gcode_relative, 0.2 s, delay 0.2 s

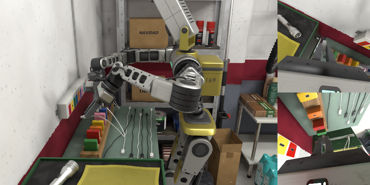R 458 140 218, -3 46 -89, -100 -5 1, 11. L 443 356 288, 62 18 -77, 28 -96 0, 15. Base. Camera 195 1208 703, 6 -93 -35, -100 -6 0

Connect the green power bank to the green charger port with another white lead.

T1 G91 G1 X5.5 Y29.6 Z-25.2 A3.5 B0.0 C-0.4 S0.0
T2 G91 G1 X11.8 Y5.5 Z-1.8 A-0.1 B0.0 C-4.4 S0.1
